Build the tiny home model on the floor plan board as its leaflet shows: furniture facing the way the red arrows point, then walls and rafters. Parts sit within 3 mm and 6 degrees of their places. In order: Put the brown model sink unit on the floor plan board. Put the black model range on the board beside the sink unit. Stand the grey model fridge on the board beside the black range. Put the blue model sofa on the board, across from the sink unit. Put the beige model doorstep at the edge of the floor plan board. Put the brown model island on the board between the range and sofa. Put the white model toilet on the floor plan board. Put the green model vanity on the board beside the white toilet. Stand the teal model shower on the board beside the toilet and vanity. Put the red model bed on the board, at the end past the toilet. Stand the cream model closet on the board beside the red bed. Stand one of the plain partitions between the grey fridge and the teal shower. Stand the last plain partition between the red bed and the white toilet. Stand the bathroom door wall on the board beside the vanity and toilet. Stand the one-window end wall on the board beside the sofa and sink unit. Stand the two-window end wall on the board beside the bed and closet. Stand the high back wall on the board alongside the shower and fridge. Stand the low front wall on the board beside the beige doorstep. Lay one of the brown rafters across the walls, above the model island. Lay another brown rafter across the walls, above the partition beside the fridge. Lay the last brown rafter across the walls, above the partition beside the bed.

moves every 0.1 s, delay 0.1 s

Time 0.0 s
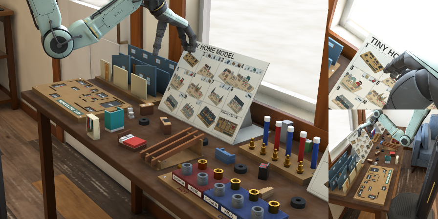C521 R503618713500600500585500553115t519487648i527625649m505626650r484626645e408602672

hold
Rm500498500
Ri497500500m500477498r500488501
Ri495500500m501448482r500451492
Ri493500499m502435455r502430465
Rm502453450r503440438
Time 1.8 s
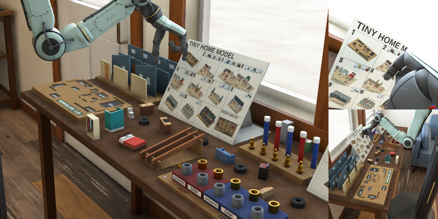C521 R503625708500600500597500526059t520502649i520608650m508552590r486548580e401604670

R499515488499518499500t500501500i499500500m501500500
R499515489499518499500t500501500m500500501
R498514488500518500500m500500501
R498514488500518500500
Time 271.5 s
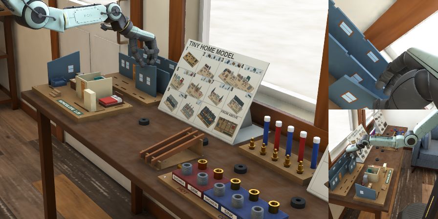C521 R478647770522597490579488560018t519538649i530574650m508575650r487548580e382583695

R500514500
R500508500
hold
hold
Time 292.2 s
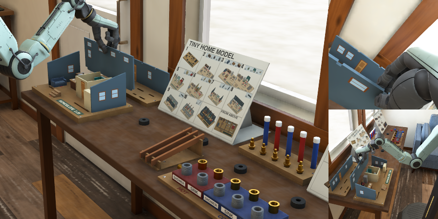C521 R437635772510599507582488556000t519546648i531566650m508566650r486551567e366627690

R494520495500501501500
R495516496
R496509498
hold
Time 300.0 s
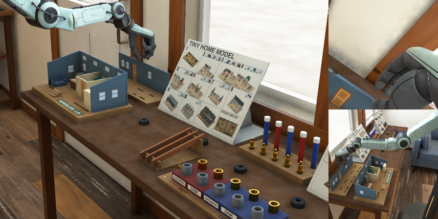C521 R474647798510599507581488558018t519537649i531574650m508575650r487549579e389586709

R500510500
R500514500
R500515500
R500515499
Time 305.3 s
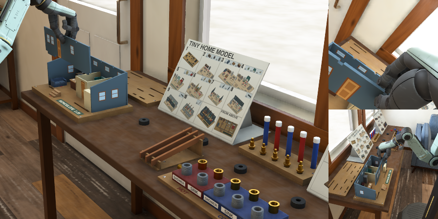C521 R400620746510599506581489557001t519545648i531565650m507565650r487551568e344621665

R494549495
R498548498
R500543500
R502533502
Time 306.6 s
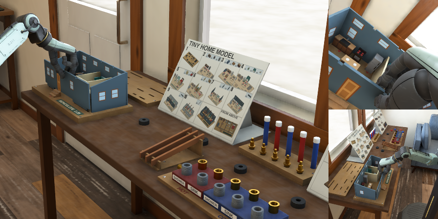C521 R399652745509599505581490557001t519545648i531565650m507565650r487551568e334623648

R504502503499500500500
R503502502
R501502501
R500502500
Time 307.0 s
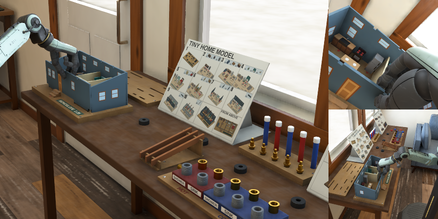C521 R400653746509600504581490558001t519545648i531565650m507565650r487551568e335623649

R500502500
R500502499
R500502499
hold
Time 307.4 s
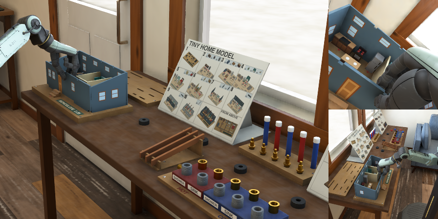C521 R400654746509599505581490558001t519545648i531565650m507565650r487551568e335623649

R500500500
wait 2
R499501500
R500503500
R500503500
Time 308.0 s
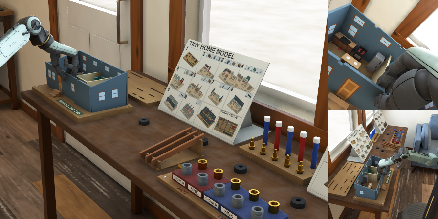C521 R400655746509599505581490558001t519545648i531565650m507565650r487551568e335623648

R500503500t501515495i498492497m500494497r500501500
Rt500505498i499497499m500498499r500501500
Rt500499500i500501500m500501500r500499500
Rr500499500
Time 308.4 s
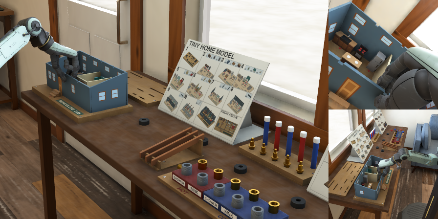C521 R400656746509600504581490558002t519544648i530565650m508565650r487552568e335623648

Ri500501500m500501500
Rt500499500i500501500m500501500
Rt500497500i500503500m500503500
Rt500494500i500507500m500507500r500499503
Rm500506500r500499506
Rt500498500i500504500r500498508
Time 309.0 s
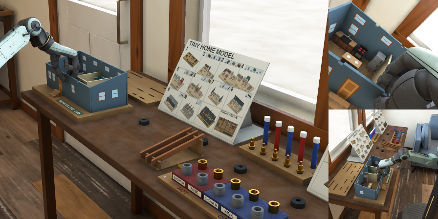C521 R400656746509599505581490558010t519541648i531569650m508570650r487550568e335623648

Rr500499507
R500496500r500499506
R500490499
R500484500
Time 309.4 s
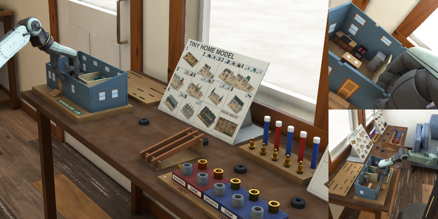C521 R400655746509599505581490558016t519538648i531573650m508574650r487548578e335623648

R500480500
R500482500
R500488500
R500494500
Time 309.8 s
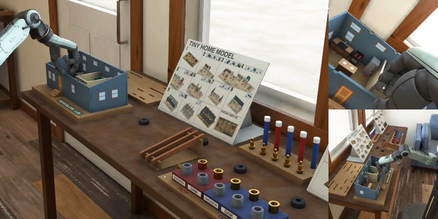C521 R400648746509599505581490558016t519538648i531573650m508574650r487548579e336623650

hold
hold
hold
R502499495500498500500t501500500i500499500
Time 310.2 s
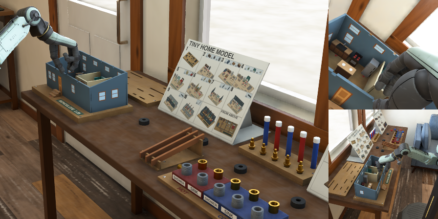C521 R400646746509599505581490558016t519538648i531573650m508574650r487548579e336623651

R505498489499495500500t501504499i500498499m500498499r500500499
R509498481499491500500t500501500i500499500m500499500r500500501
R513498475499487499500t500502500i500499500m500499500r500501500
R515499470499485499500t500505499i500498499m500498499r500501498
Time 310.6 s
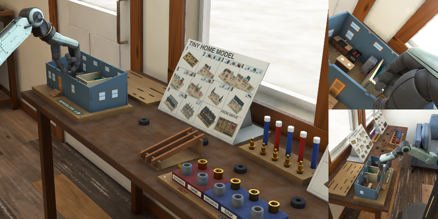C521 R402646741509600504576491564013t520540648i531572649m508572649r487548579e334623648

R516500467499485499500t500499500i500501500m501500500r500500501
R516500467498484499500r500499501
R516500467498484498500t500497501i500502501m500501501
R517500467498484498500
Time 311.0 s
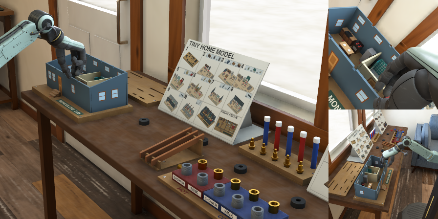C521 R410645725509599505556491582013t519540648i531573650m509572650r487548580e329622645

R517500467498484498500
R517500467498483498500
R517501466498483499500
R517501465498483499500
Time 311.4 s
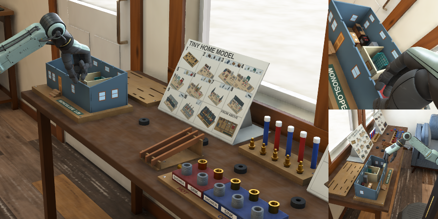C521 R417645710511599506533491594014t520540649i531573650m508573650r487548580e330623649

R518500465498483498500
R517501466498483498500
R517501466498484499500
R516501468498485499500
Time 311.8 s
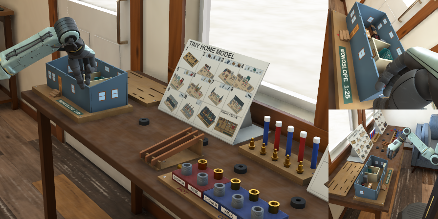C521 R425645695513599508507491599014t520540649i531573650m508573650r487548580e340623651

R514501472498486499500
R511502478498489499500
R508502485498492500500
R504502492
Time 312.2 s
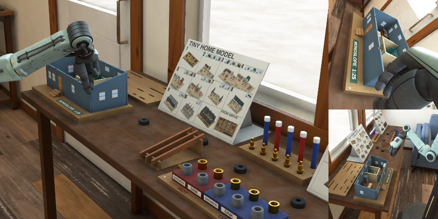C521 R430646684514599510489491599014t520540649i531573650m508573650r487548580e350622651

R501501497499499500500
hold
hold
B501500500
B508500500
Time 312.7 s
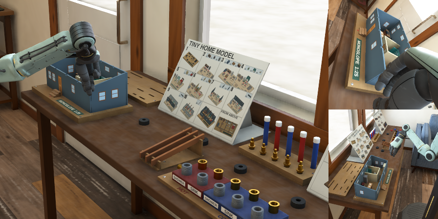C521 R431646682513599510485492599014t520540649i531573650m508573650r487548580e353621650

B518500500
B529500501
B539500501
B546500501
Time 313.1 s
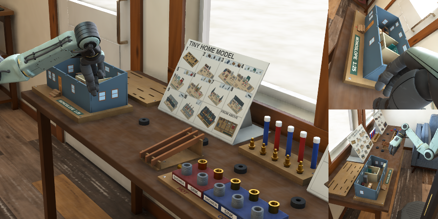C521 R437646679514599509485493599014t520540649i531573650m508573650r487548580e359621647

B551500500
B555500500
B556500501
B554500501
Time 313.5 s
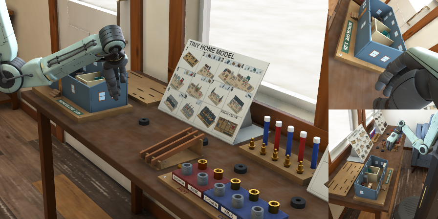C521 R458646670513599509485493599014t520540649i531573650m508573650r487548580e380621638

B550500500
B544500500
B536500500
B526500500
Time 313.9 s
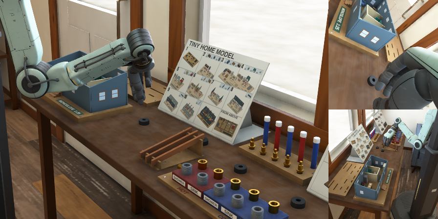C521 R478646660513599509485493599014t520540649i531573650m508573650r487548580e400621628

B515500500
hold
hold
hold
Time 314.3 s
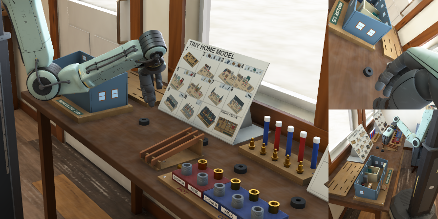C521 R485647657513599510485492599014t520540649i531573650m508573650r487548580e407621625

hold
hold
hold
hold
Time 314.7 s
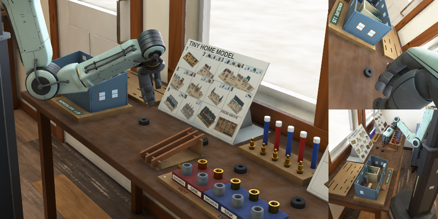C521 R485646657513599509485493599014t520540649i531573650m508573650r487548580e407621625

hold
hold
hold
R500501500e498494500
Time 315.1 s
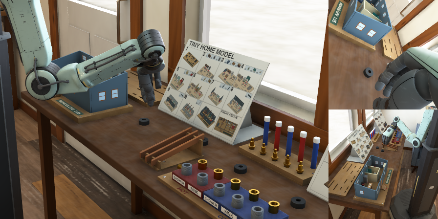C521 R485646657513599509485493599014t520540649i531573650m508573650r487548580e407621625

R500501500e496490500
Re495487500
Re495486500
Re495484500
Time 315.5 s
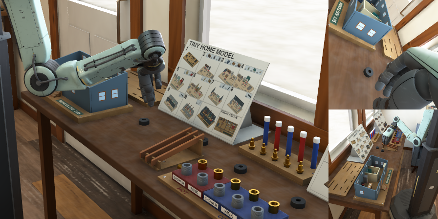C521 R485646657513599509485493599014t520540649i531573650m508573650r487548580e405618625

Re495482500
Re495481500
Re495481500
Re495481500
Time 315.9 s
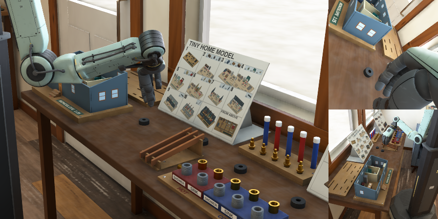C521 R485647657513599509485493599014t520540649i531573650m508573650r487548580e403610625

Re496481500
Re496481500
Re497483500
Re498485500
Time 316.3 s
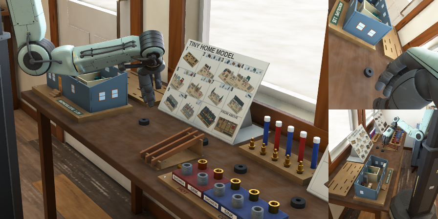C521 R485647657513599509485493599014t520540649i531573650m508573650r487548580e402601625

R500499500e498488500
Re499491500
R500499500
hold
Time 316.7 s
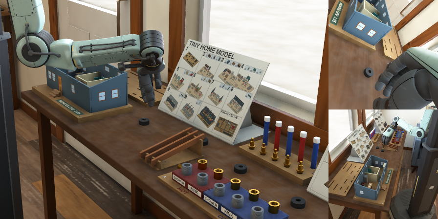C521 R485647657513599509485493599014t520540649i531573650m508573650r487548580e401596625

hold
hold
hold
R502501495500498500500
R505503490500495499500
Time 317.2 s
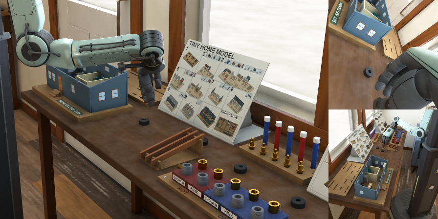C521 R485646657513599509485493599014t520540649i531573650m508573650r487548580e401596625

R509506484500492499500
R511509478500490499500
R514511473500487499500
R516512469500485499500
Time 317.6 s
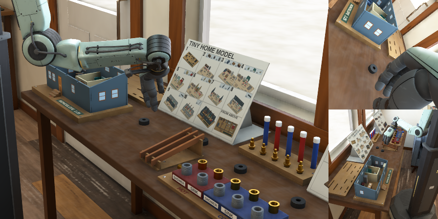C521 R488649650514598511474493596014t520540649i531573650m508573650r487548580e408595624

R516513469500485499500
R515514471499486498500
R513514474499487498500
R511513477500489499500
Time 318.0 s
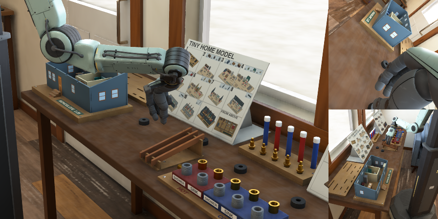C521 R495655637513598515452493588014t520540649i531573650m508573650r487548580e423591620

R508512484499493499500
R505511490499496500500
R502506496499498500500
hold
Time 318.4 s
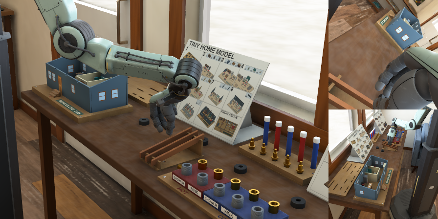C521 R498661629512598517442493581014t520540649i531573650m508573650r487548580e432587616

hold
R499500501500500500500
hold
R500503500
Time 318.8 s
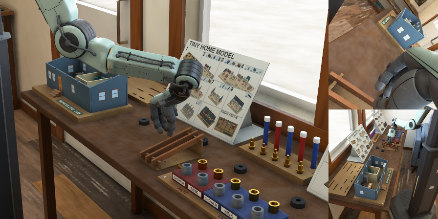C521 R499661629512598517441494581014t520540649i531573650m508573650r487548580e432586616

R500507500
R500511500
R500513500
R500513500
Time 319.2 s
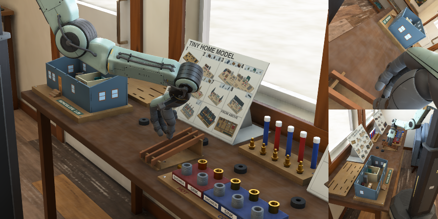C521 R498665629512598517441494581014t520540649i531573650m508573650r487548580e433586616

R500512500
R500508500
R499503500
hold
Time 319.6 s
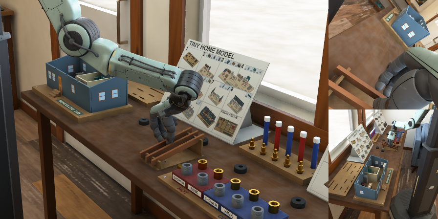C521 R499670629512598517441493581013t520540648i531573650m508573650r487548580e435585615

hold
Rt500503500i500496500m500496500
Rt500505500i500495500m500495500
Ri500495500m500495500
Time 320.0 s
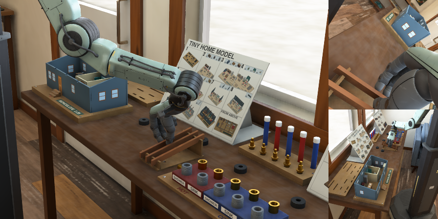C521 R498670629512598517441494581012t520541649i531572650m508572650r487548580e435585616

Rt500504500i500494500m500495500
Rt500499500i500494500m500499500
Rt500504499i500498499m500498499
Rt501511496i499497497m500496497r500501497
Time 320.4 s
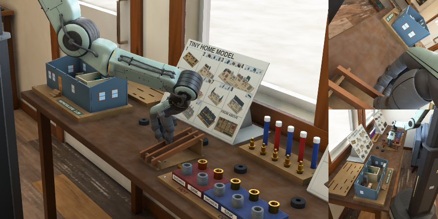C521 R498670629512598517441494581006t520542649i531566651m508567651r487548580e435585616

Rt502517494i498496497m500494496r500500496
R501498500i498494498m500494497
R500493500i499493498m499493497r500500496
R500489501t501513496
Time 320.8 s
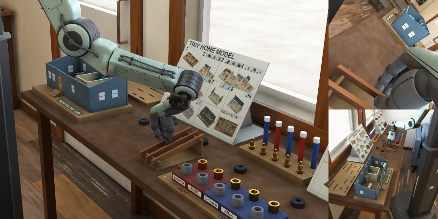C521 R499669629512598517441494581003t520545648i530567650m509567650r487548576e435585616

R500488501r500500497
R500488500r500501497
R500489500
R500492500i498493497r500501497
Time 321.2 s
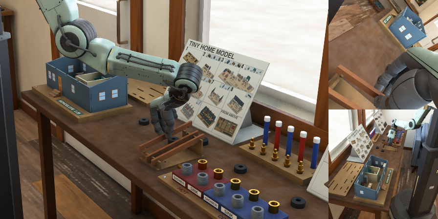C521 R498664630512598516441494581003t520545648i531567650m508567650r487549572e433586616

hold
Rr500501497
hold
hold
R499493502r500501499
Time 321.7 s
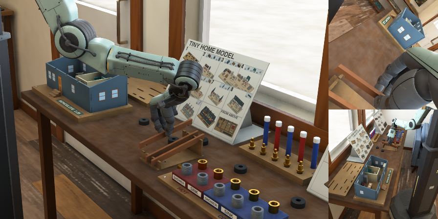C521 R498662630512598517441494581003t520545648i530567650m508567650r487550568e432586616

R496485507
R488480518
R481479528
R475481537
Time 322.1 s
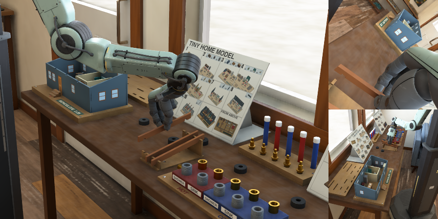C521 R496657633512598516441494581003t520545648i530567650m508567650r487551567e428589618

R472484542
R471487543
R471488543
R470489544
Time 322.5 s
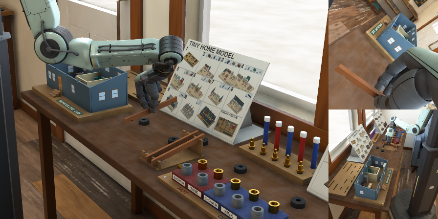C521 R484649651513598516441495581003t520545648i530567650m508567650r487551567e414593624

R470490545
R470490545
R470491544
R470492544
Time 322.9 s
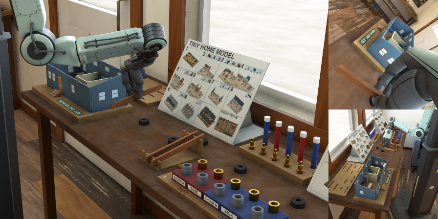C521 R471644671513598515441495581003t520545648i530567650m508567650r487551567e402595627

R471492545
R471492545501499500500
R470493545
R470494545
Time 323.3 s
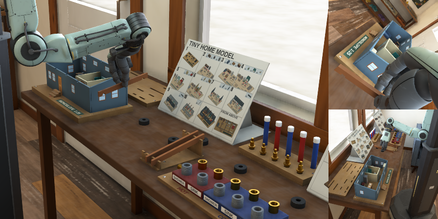C521 R459641690513598515441495581003t520545648i530567650m508567650r487551567e395596628

R470495545
R470496545
R470496545
R470496545
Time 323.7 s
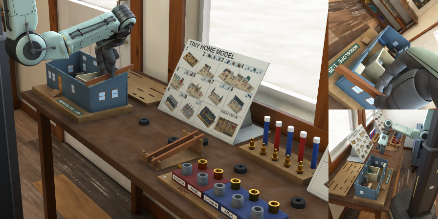C521 R445639710513598515441496580003t520545648i530567650m508567650r487551567e393596628

R471497545
R470498546
R470498546
R470499546
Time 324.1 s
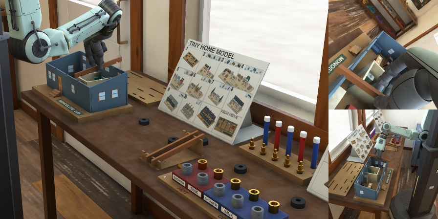C521 R432638730513598515441495580003t520545648i530567650m508567650r487551567e396596633

R470500546
R470501545501500500500
R470501545
R470502545
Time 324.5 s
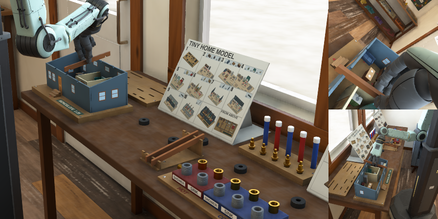C521 R419638750513598515441496580003t520545648i530567650m508567650r487551567e398594643

R471503544
R473504541
R476506536
R483508525
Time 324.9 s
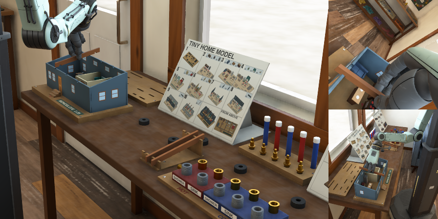C521 R407639770513598515441496580003t520545648i530567650m508567650r487551567e399591657

R490509515
R496505507
hold
R500500500
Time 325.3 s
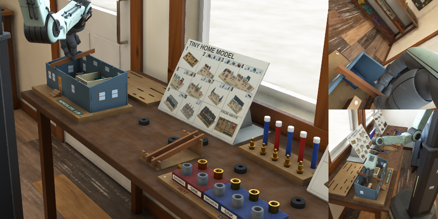C521 R402642777513598515441495580003t520545648i530567650m508567650r487551567e398589663

hold
hold
R500502500500500499500
R499504501
